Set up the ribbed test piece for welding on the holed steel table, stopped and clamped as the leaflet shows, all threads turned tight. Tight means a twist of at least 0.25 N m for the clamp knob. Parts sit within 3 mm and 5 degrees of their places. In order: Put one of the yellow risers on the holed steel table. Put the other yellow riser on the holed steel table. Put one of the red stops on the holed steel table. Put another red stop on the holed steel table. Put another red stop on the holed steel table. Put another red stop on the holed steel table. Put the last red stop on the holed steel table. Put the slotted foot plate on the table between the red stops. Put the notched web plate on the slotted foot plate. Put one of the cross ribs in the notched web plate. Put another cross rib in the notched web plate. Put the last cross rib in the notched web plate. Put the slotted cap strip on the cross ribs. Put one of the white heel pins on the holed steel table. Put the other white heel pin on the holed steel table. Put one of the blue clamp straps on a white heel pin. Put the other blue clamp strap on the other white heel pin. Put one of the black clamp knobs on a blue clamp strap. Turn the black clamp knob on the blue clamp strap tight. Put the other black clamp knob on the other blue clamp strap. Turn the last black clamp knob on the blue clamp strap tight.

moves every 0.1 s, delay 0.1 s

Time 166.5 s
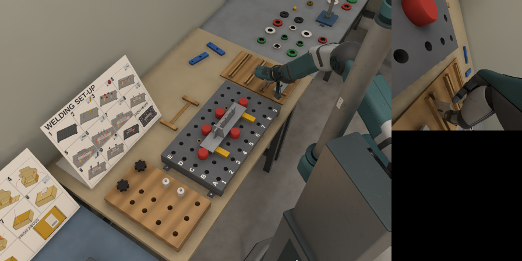C553 R575792535530584545417500556009t515530624i515564626m506543574e605679444

hold
R499502500500500500500
hold
Rt500505500i501494500
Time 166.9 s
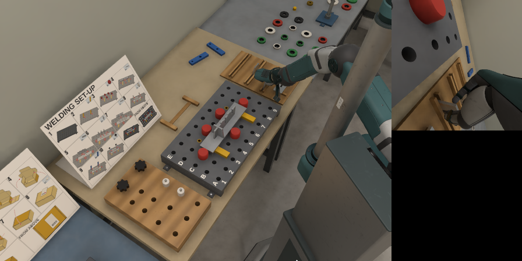C553 R575794535530584545417500556009t515530624i515564626m506543574e605681444

hold
Ri501493500
Rt500504500i501493500
Rt500504500i501494500
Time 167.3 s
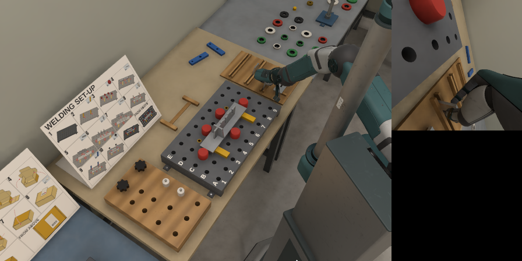C553 R575794535530584545417500556000t516535624i516557626m506543574e605681444

Rt500504500i501494499
Rt500501500i500497499
Rt500504498i501493497
Rt500509496i501489496m500500497
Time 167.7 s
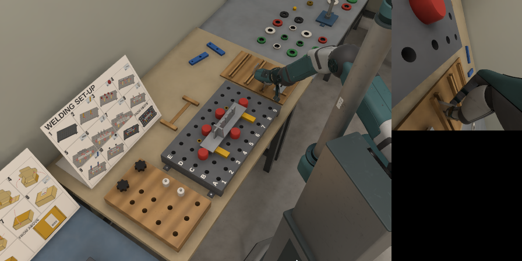C553 R575794535530584545417500556000t515536625i517554626m506543574e605681444

Rt501513495i502487495
R501496499m500500497
R501490499m500500497
R500482500m500500497
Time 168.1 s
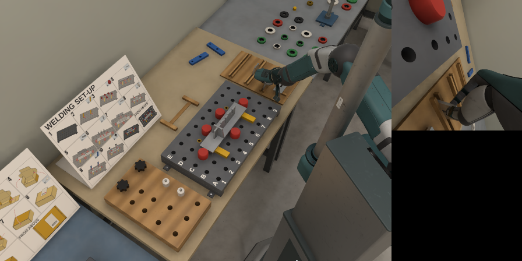C553 R575794535530584545417500556000t516537624i516553625m506543571e605680444

R500474500m500500497
R500466500
R501460500m500500497
R501462500
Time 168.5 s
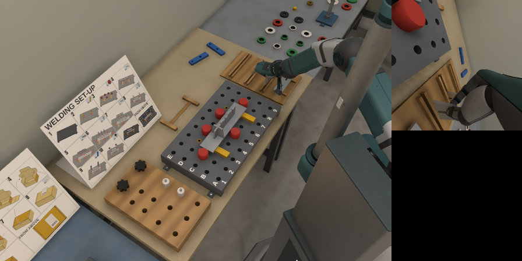C553 R575782535530584545417500556000t515537624i516553625m506543568e606673442

R501469499
R500479500m500500497
hold
hold
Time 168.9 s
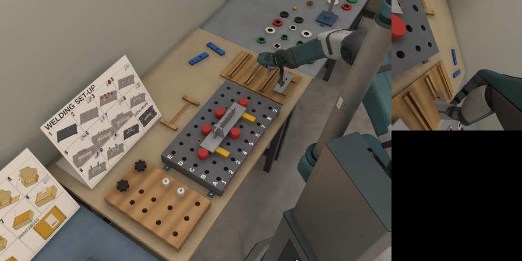C553 R575771535530584545417500556000t515537624i516553625m507544564e607663438

R501500500m500501499
hold
hold
hold
B503500504
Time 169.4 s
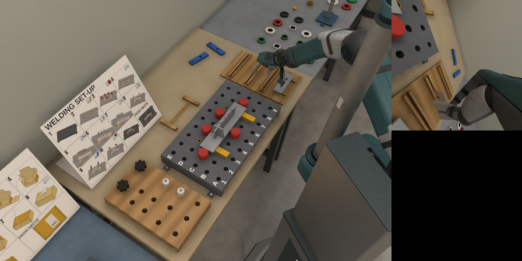C553 R575771535530584545417500556000t515537624i516553625m507545563e607663438

B508500510
B515500518
B522500524
R500499500 B528501531
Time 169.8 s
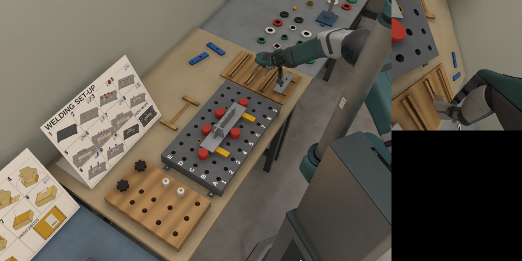C553 R571771534528584547414500551000t515537624i516553625m507545563e608663440

B534501538
R499500499 B540501544
B545502550
B550502559
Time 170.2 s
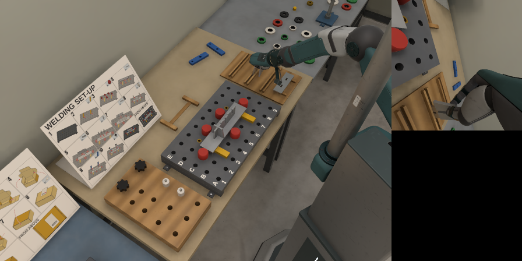C553 R564771533522584550408500540000t515537624i516553625m507545563e613663444

R499499500 B554503565
B559504570
B563504574
R500500500 B566504576
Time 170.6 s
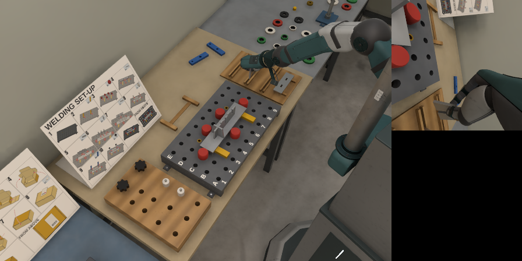C553 R552771530511584553402500521000t515537624i516553625m507545563e618663452

B569505581
B571506586
R500500499 B572506586
B573506586
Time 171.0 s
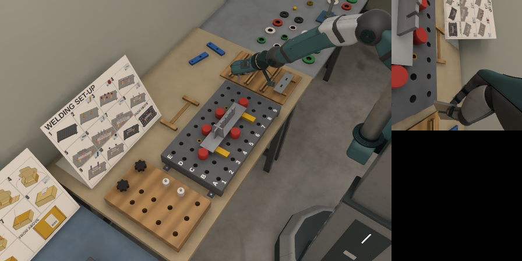C553 R540771522498584554400500497000t515537624i516553625m507545563e622664462

B575506587
R499499500500499500500 B575506588
B574506587
B573506587
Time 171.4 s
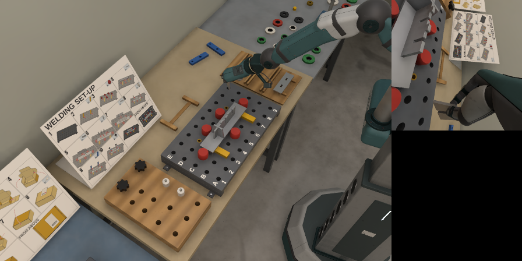C553 R530771513486584553403500475000t515537624i516553625m507545563e624663471

R500500500500500500500 B571506584
B569506581
B566506577
B563505573
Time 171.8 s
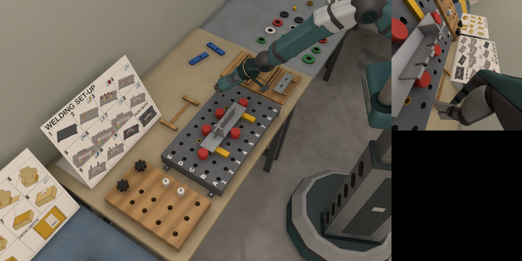C553 R522771499472584547414500449000t515537624i516553625m507545563e622663486

B559505568
R501500500 B555504563
B550504557
R500500500 B545503550
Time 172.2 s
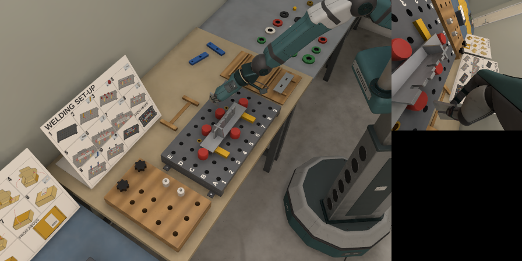C553 R518771488464584541425500434000t515537624i516553625m507545563e620663494

R500499500 B540503543
B535502536
B528502528
R500500500 B522501520
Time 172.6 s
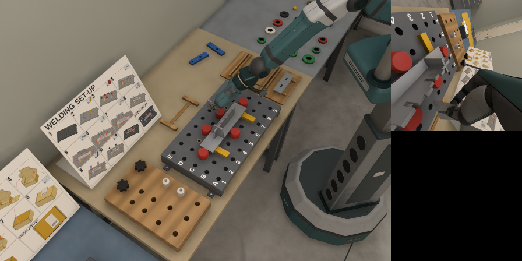C553 R517771480459584536434500425000t515537624i516553625m507545563e617663499

R500500500 B515501514
R500499501 B509501508
hold
R501499500500500500500
